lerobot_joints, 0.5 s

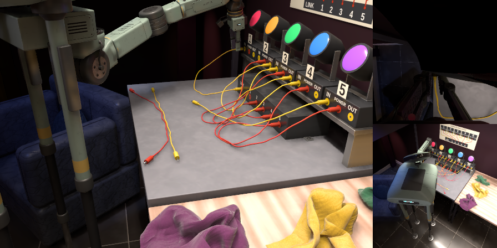R joints -22 103 83 43 -83 -92 9, 962 15 159, 26 9 -96, -48 -85 -21, 12. Torso joints 619. Base. Camera -224 -979 516, 60 67 -44, 75 -66 0
{"j1.pos": -21.7, "j2.pos": 103.0, "j3.pos": 82.7, "j4.pos": 43.3, "j5.pos": -83.3, "j6.pos": -92.3, "j7.pos": 9.0, "grip.pos": 10, "t1.pos": 618.8, "forward.pos": 0.0, "left.pos": 0.0, "turn_left.pos": 0.0}

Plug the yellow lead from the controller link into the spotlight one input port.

{"j1.pos": -18.0, "j2.pos": 102.8, "j3.pos": 83.0, "j4.pos": 37.4, "j5.pos": -82.5, "j6.pos": -91.2, "j7.pos": 11.7, "grip.pos": 0, "t1.pos": 618.8, "forward.pos": 0.0, "left.pos": 0.0, "turn_left.pos": 0.0}
